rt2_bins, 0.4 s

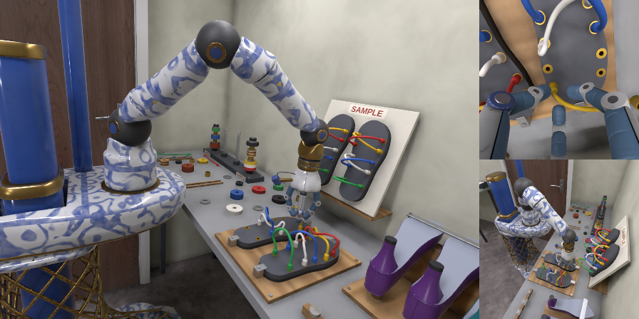R 482 -268 81, 3 3 -100, 72 69 4, 23, tips 0 -20 146, 17 10 146, -17 9 146. Base. Camera -50 -770 451, 50 82 -29, 86 -50 9

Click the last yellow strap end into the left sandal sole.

0 128 155 147 172 121 70 212 128 128 128 128 128 128 128 128 128 128 128 128
